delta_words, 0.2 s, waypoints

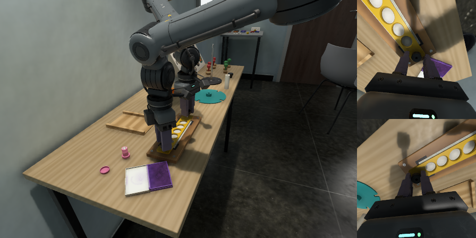R 22 360 670, 0 100 0, -66 -1 -75, 24. L -58 360 477, -1 100 0, 41 0 -91, 38. Base. Camera 408, -2 51 86, 100 4 0

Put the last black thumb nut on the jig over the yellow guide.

R down 7 tipaway 0 close 6 L down 5 B500500500
